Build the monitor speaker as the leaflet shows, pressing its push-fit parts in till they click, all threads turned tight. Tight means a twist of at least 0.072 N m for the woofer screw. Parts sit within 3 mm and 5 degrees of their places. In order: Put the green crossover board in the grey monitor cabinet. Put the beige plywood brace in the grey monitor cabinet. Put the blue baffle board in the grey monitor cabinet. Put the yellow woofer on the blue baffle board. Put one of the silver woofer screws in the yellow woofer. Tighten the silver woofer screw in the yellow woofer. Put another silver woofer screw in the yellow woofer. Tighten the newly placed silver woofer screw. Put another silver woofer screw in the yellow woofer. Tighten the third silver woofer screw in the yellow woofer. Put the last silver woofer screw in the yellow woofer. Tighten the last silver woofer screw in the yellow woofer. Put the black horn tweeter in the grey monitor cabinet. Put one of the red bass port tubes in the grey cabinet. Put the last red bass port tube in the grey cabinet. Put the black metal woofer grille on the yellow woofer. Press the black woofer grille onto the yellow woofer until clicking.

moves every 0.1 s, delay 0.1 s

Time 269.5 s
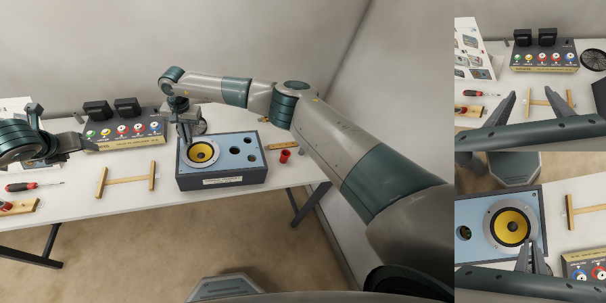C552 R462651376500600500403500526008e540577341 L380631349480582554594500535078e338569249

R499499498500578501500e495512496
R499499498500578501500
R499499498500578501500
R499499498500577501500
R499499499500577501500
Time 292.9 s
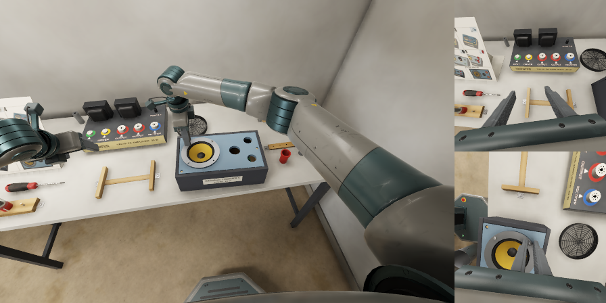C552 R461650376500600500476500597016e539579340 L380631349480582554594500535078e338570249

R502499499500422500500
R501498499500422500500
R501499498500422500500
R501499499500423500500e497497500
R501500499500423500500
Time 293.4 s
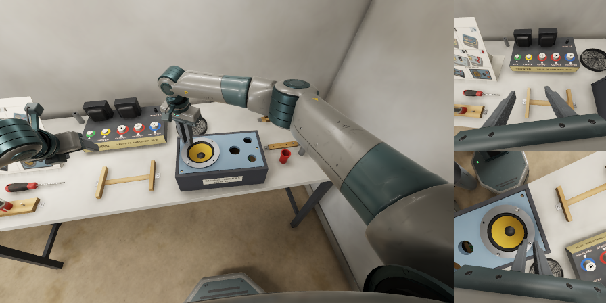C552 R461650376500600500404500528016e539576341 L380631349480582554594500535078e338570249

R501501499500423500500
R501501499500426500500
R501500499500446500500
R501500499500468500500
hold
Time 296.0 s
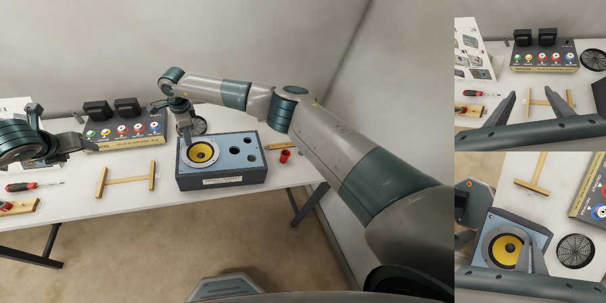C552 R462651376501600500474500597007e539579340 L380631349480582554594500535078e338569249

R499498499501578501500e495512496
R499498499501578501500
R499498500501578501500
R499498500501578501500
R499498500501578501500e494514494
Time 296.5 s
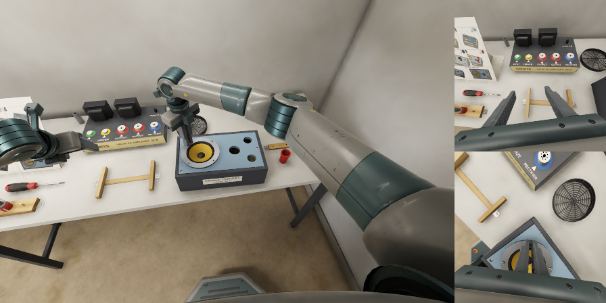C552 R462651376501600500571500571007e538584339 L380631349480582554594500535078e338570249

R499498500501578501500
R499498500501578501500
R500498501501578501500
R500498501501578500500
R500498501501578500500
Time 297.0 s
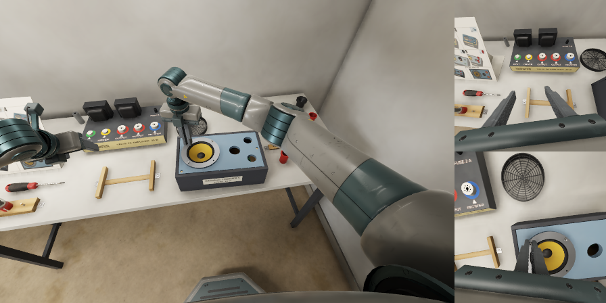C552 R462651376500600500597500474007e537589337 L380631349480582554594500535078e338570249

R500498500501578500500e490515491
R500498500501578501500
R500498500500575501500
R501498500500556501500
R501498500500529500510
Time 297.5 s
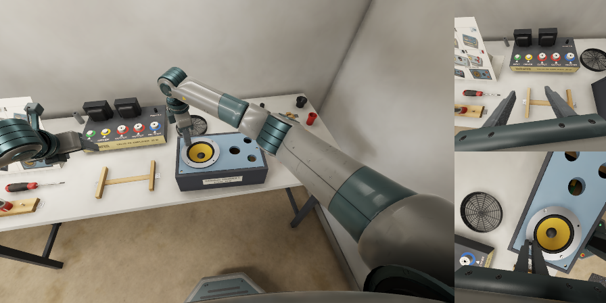C552 R461651376500600500528500404008e535595334 L380631349480582554594500535078e338570249

R501497500500491500508
R501497500500459500500
R501497500500437500500
R502497500501427500500
R502497499501423501500
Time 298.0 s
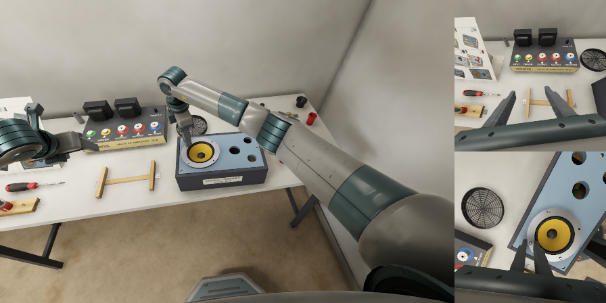C552 R461651376500600500553500415018e535594334 L380631349480582554594500535078e338570249

R502499499500423501500e504488506
R502499499500423500500
R501499499500423500500
R501499499500423500500
R501499499500426500500
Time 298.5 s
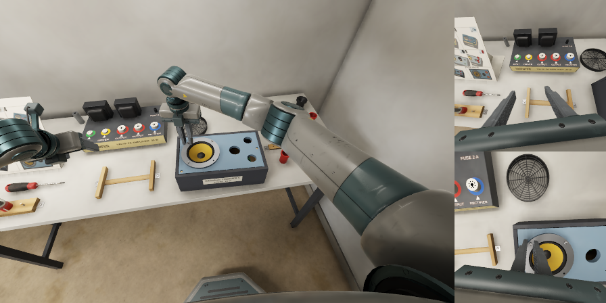C552 R461650376500600500600500503016e537588337 L380631349480582554594500535078e338570249

R501501499500446500500
R501502499500468501500
hold
hold
hold
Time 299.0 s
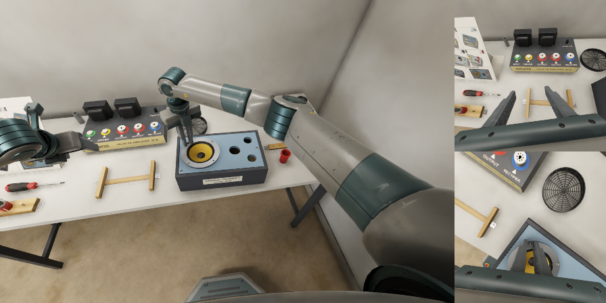C552 R461651376500600500582500558016e538585338 L380631349480582554594500535078e338570249

hold
hold
R502499499500501500484
hold
hold
R501499498500500500500
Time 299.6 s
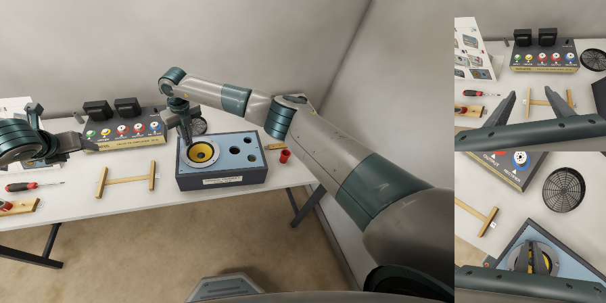C552 R461651376500600500582500558008e539585338 L380631349480582554594500535078e338570249

hold
R501500498
R501500498500512500500
R501500498500534500500
R501500498500556500500
R501500498500570500500e493514493
R500500498500576500500
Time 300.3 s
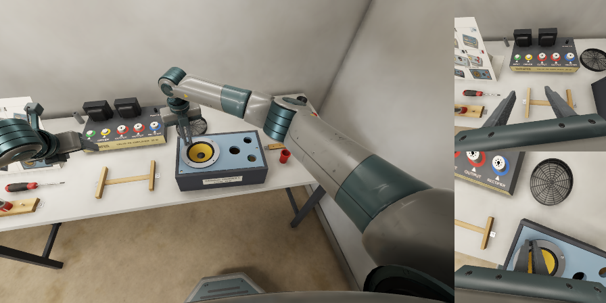C552 R461651376500600500597500525008e538586338 L380631349480582554594500535078e338570249

R500500499500578500500
R500500499500566500500
R500500499500544500500
hold
hold
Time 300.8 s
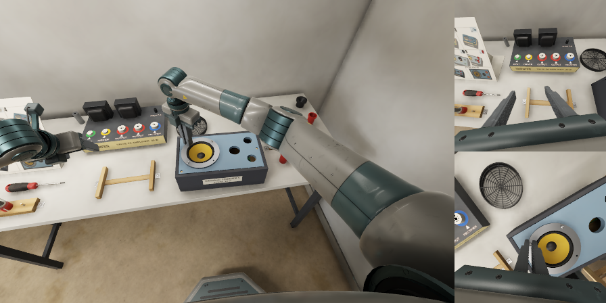C552 R461651376500600500583499444008e536591336 L380631350480582554594500535078e338570249

hold
hold
hold
R500500499501524501500
R500500499501547501500
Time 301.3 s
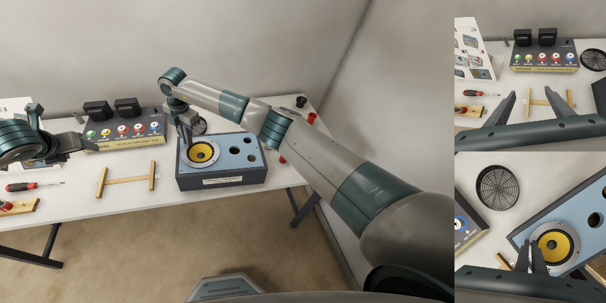C552 R461651376501600500580499440008e536591336 L380631350480582554594500535078e338570249

R500500499501567501500e492515492
R500500500500571500500
R500500500500554500500
R501500500500532500500
hold
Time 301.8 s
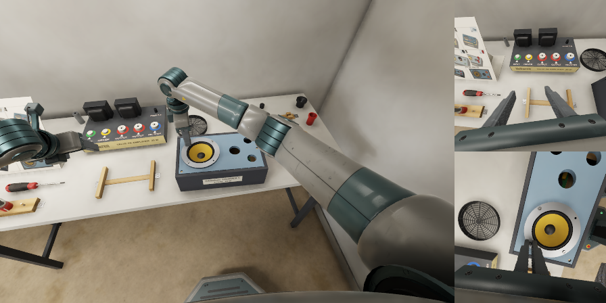C552 R461651376500600500517500401008e534596333 L380631350480582554594500535078e338570249

hold
hold
hold
R501500499500501500510
hold
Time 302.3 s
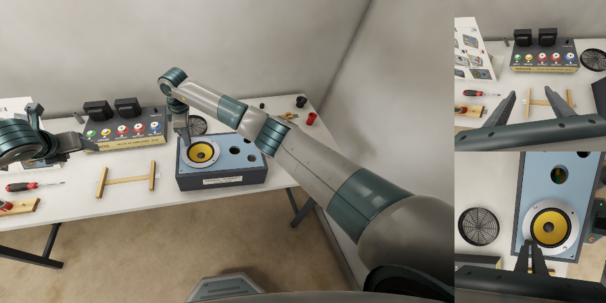C552 R461651376500600500510500400008e534596333 L380631350480582554594500535078e338570249

hold
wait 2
R501498500
R502495500500499500503
R506490501500497500500
R513485501501494500500
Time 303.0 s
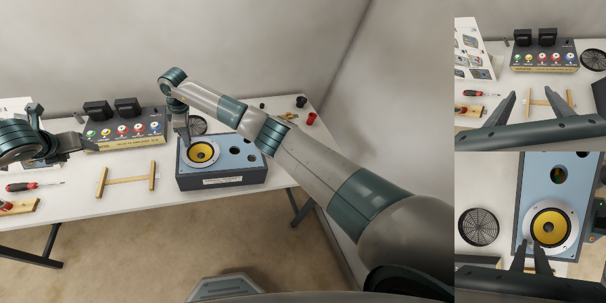C552 R461651376500600500509500400021e534596333 L380631350480582554594500535078e338570249

R526482504501488501500
R539483506500481501500
R554487510500474500500e551488514
R564492512500469500500e560487513
R571495513500466500500
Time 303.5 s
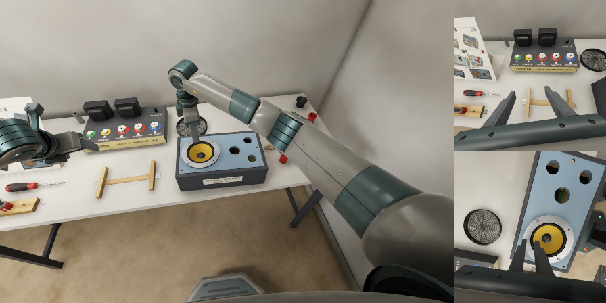C552 R471646378500600500527500404021e545594336 L380631349480582554594500535078e338570249

R573497512499465500500
R573498513499465500500
R573500513499465500500
R573501513500465500500
R573502513500464500500
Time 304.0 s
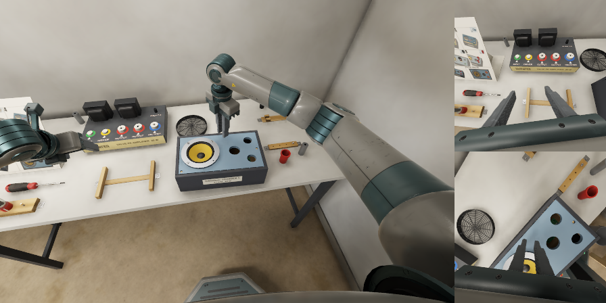C552 R499645384500600500567500426021e570590338 L380631349480582554594500535078e338570249

R573503513500464500500
R572503513500465500500
R572504513500465500500
R571504513500466500500
R570507513500466500500
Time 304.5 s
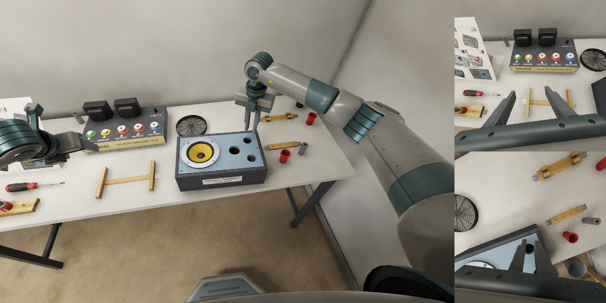C552 R527646389500600500594500465021e592587335 L379631349480582554594500535078e337570249

R569511513500467500500
R567518512500467500500
R565524511500468500500
R564530511500469499500
R561533511501470500500
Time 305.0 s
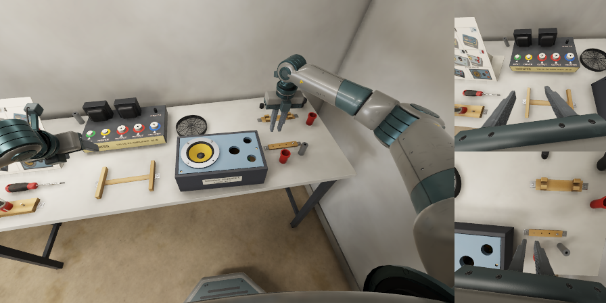C552 R553652395499600500599501510021e608584329 L379631349480582554594500535078e337570249

R557533510501472500500
R551530509501475500500
R539524507501480500500
R528517504500486499500
R516509502
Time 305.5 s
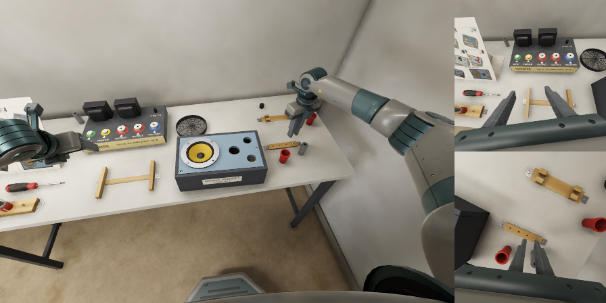C552 R574664399499600500589501545021e614586324 L379631349480582554594500535078e337570249

hold
R503500500501499500500
hold
hold
hold
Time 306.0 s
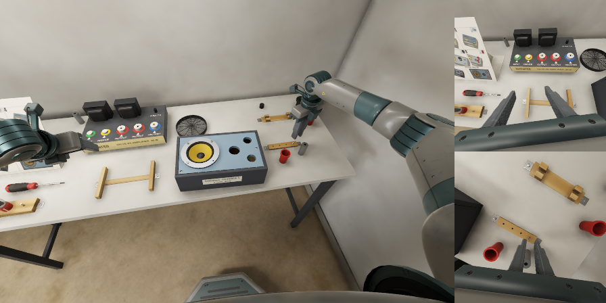C552 R578667400500600500586500551021e615586323 L379631349480582554594500535078e337570249

R500503499
R499509499
R498517498
R498524498
R499526498
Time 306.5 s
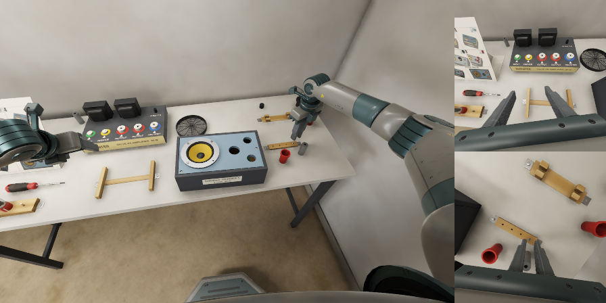C552 R578670400500600500586500551021e615587323 L379631349480582554594500535078e337570249

R499525498
R500519499
R500513499
hold
hold
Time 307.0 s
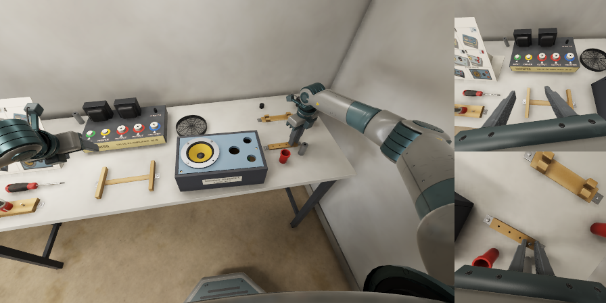C552 R577678400500600500586500551021e612592323 L379631349480582554594500535078e337570249

hold
R500499499500500500479
hold
hold
hold
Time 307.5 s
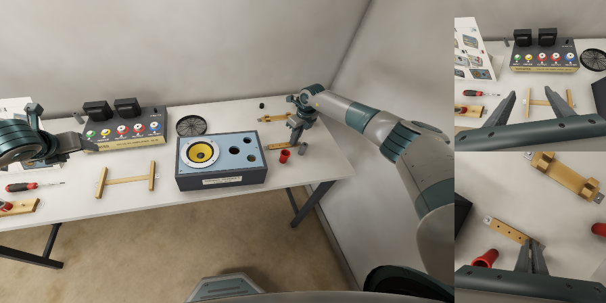C552 R577679400500600500586500551008e612592323 L379631349480582554594500535078e337570249

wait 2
R501498499
R501496499
R501490499
R499484498500499500500
R496474497500494500500
R490465494500488500500
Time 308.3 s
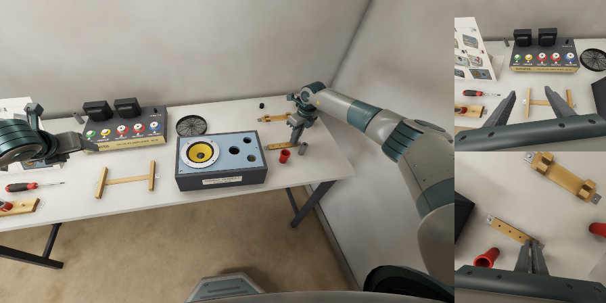C552 R577676399500600500586500551008e612591323 L379631349480582554594500535078e337570249

R483454491500479500500
R475446486500470500500
R469442483499463500500
R464440481499458500500
R462440480499455500500
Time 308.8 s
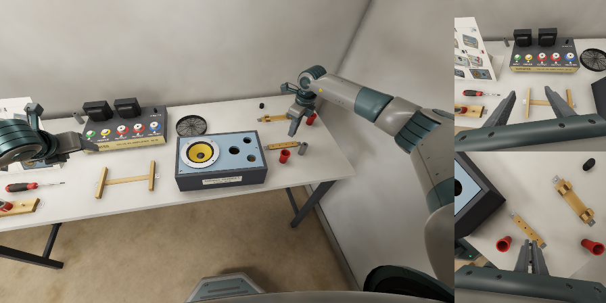C552 R569657395500600501564499577008e616584324 L379631349480582554594500535078e337570249

R460442479499452500500
R457448477499449500500
R455456476499446500500
R451466474499442500500
R448475473499438500500
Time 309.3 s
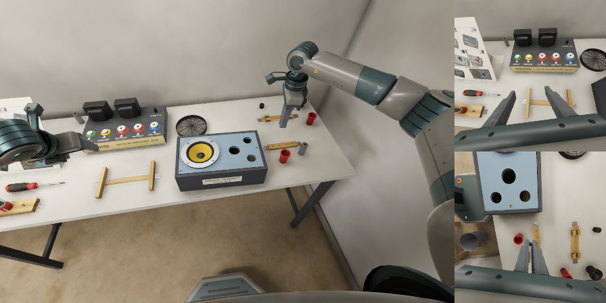C552 R553637387501600501501499600008e615574328 L379631349480582554594500535078e337570249

R445483471499435501500
R445489471499434500500
R444494471499434500500
R444499471500433500500
R444502471500433501500
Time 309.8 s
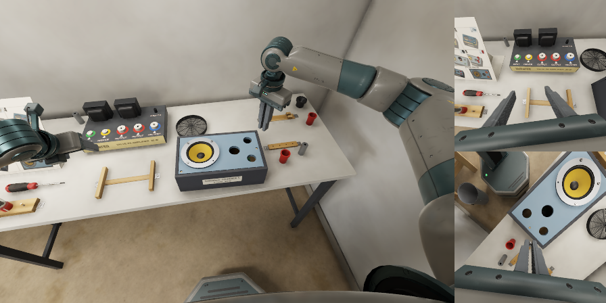C552 R531631377501600500424501565008e606571334 L379631349480582554594500535078e337570249

R444506471500433501500
R444510471500433501500
R444515471500433500500
R444520471500433500500
R445523471500434500500
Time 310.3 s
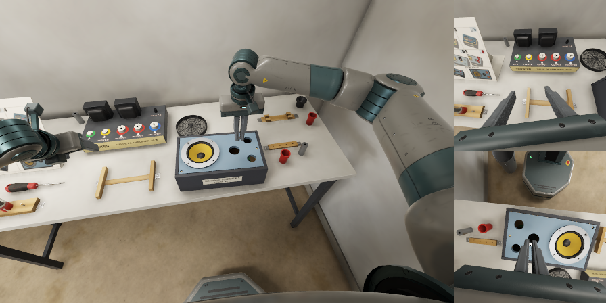C552 R509635366500600500402500479008e592571339 L379631349480582554594500535078e337570249

R449524472500438500500
R454523475500444500500
R464518481500456501500
R475512486500468501500
R486507492500481501500
